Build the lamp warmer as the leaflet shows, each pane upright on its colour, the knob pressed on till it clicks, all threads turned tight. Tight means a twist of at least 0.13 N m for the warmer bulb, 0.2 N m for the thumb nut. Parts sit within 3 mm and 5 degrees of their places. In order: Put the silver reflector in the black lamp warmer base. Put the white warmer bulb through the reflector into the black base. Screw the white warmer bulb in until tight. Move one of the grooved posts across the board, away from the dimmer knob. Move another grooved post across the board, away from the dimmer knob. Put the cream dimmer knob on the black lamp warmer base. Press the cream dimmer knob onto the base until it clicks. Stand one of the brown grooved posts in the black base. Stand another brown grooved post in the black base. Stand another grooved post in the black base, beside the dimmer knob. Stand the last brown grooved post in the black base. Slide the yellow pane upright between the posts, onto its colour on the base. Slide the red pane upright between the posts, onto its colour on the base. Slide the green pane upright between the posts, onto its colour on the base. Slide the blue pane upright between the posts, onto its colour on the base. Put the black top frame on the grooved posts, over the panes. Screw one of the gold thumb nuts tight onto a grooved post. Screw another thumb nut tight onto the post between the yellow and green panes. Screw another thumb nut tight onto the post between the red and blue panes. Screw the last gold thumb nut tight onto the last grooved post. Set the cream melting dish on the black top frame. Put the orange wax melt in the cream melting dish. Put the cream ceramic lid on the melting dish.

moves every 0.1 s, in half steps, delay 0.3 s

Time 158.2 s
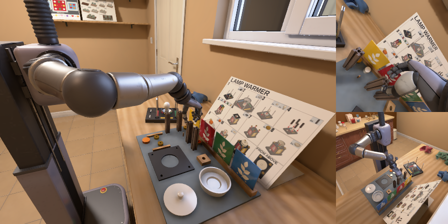C527 R525588392500600500594500535029t513518605i520560606m505560606r492534555e461530322

hold
hold
Rt500506500i500494500m500494500
hold
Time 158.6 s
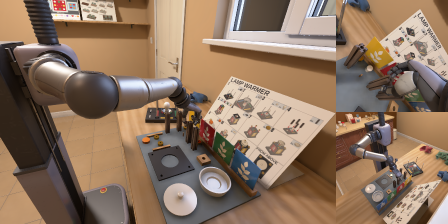C527 R525590392500600500594500535029t513518605i520560606m505560606r492534555e462531322

Rt500506499i500493499m500493499
Rt500505499i500493499m500493499
Rt500501500i500496500m500494500
Rt500503499i499499500m500499499
Rt501510497i499498499m500498498r500500499
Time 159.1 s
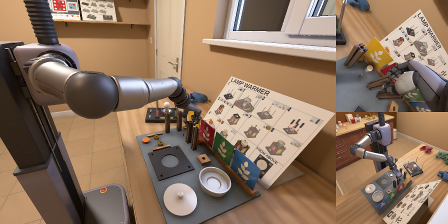C527 R525590392500600500594500535018t513523605i520554605m505554606r492534555e462531322

Rt502516495i499495498m500496497r500500497
R498488502i499494498m499494498
R498472502t501514496i499492497m499493497r500500498
R490450505r500500498
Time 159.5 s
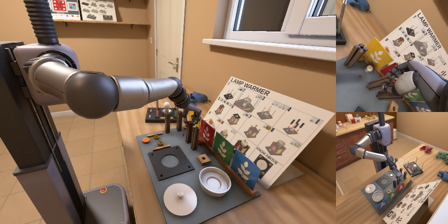C527 R525590392500600500594500535016t513524604i520553606m506553605r492534554e462531322

R479430510r500500498
R451436520i499493498r500500498
R416464534
R399504540r500500498
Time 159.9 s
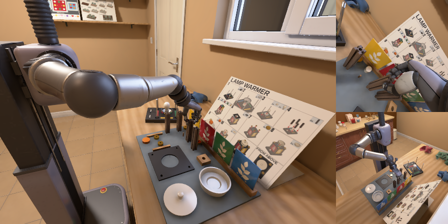C527 R524586392500600500594500535015t513525604i520552605m505552605r492534551e461529321

R403534539
R430546527
R459544517500500502500r500501499
R482532507
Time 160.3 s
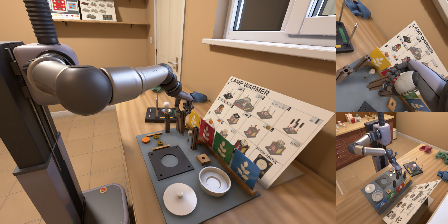C527 R512581397501600500594499535015t513525604i520552605m505552605r492534549e459528320

hold
hold
R498500502r500501499
hold
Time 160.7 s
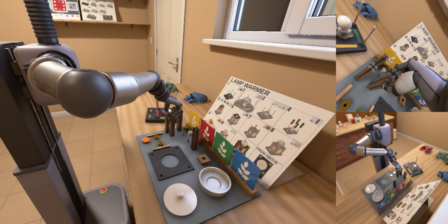C527 R506588399500600500594500535015t513525604i520552605m505552605r492535548e460530320

hold
R500500502
hold
R500502502
R500506502
R498510502
R498514502
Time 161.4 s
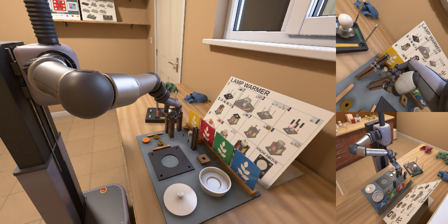C527 R506588400500600500594500535015t513525604i520552605m505552605r492536547e460530321

R498512502
hold
R498498502
hold
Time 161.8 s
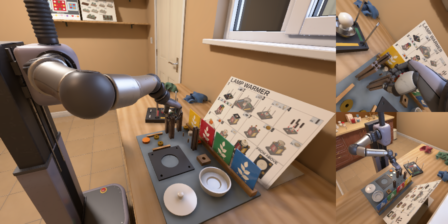C527 R506590400500600500594500535015t513525604i520552605m505552605r492536547e460530321

hold
hold
hold
hold
